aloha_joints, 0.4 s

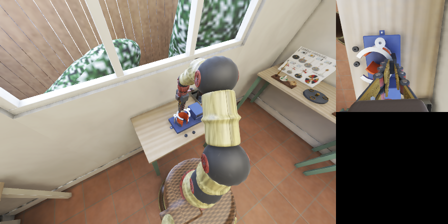R joints 17 8 38 89 0 44 -113, 558 -156 173, 1 0 -100, 99 12 1, 11. Torso joints 257. Camera 46 162 920, 55 -23 -80, -38 -93 0
[0.289, 0.142, 0.657, 1.556, -0.001, 0.772, -1.976, 0.09, 0.257]

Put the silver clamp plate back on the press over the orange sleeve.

[0.288, 0.142, 0.664, 1.561, -0.002, 0.753, -1.966, 0.00, 0.257]
